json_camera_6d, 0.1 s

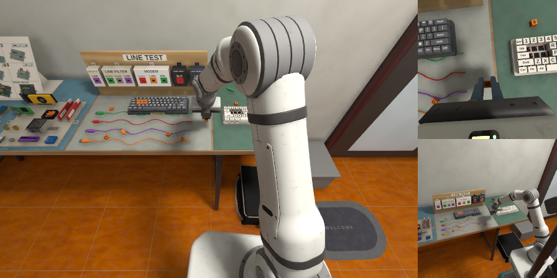R -11 -102 838, 0 34 94, 100 0 0, 15. Base. Camera 635, 0 -65 -76
{"arm": {"position": [-0.011, -0.102, 0.838], "rotation": [0.003, -0.941, 0.338, 1.000, 0.003, -0.002], "gripper": 0.015}, "base": [0.000, 0.000, 0.000]}

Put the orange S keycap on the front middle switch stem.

{"arm": {"position": [0.017, -0.121, 0.835], "rotation": [0.268, -0.911, 0.313, 0.958, 0.218, -0.187], "gripper": 0.012}, "base": [0.000, 0.000, 0.000]}
